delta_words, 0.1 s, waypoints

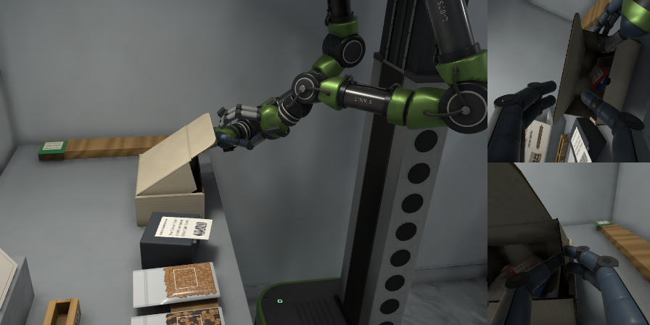R -148 548 1215, -98 13 -17, -18 1 98, 0, tips 0 -13 145, 12 0 145, -12 3 140. L -26 455 1085, -96 28 10, 29 94 17, 35, tips 0 26 145, 12 -25 146, -12 -26 147. Base. Camera 1463, 1 45 89, 100 -3 0

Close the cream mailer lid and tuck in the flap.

R left 1 down 1 tipaway 0t500514494i500474483m500497498 L left 37 up 6 away 7 tipnear 7 ccw 1 tipleft 3 open 1t500500500i500499500m500500500 B500500500
